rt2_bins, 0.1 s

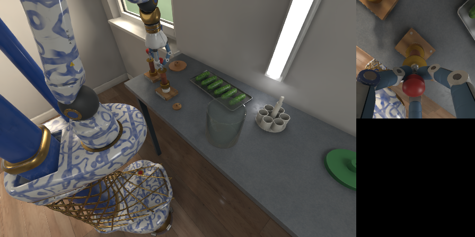R 383 199 174, 5 5 -100, 52 -85 -2, 9, tips 0 -14 144, 10 5 143, -11 5 143. Base. Camera 234 -481 572, 18 64 -75, 93 -37 -9

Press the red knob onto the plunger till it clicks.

0 128 128 128 128 128 128 234 128 127 129 129 128 129 126 129 129 128 128 128
